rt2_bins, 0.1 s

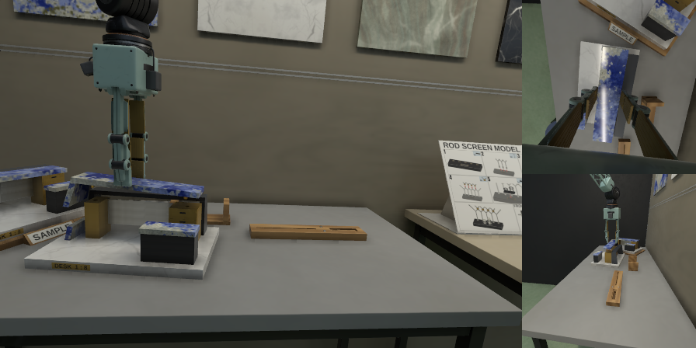R 823 -561 1020, 0 0 -100, -12 -99 0, 57. Camera 627 94 1151, -12 -97 -19, -99 11 7

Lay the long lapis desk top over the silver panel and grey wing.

0 128 128 124 128 128 128 192
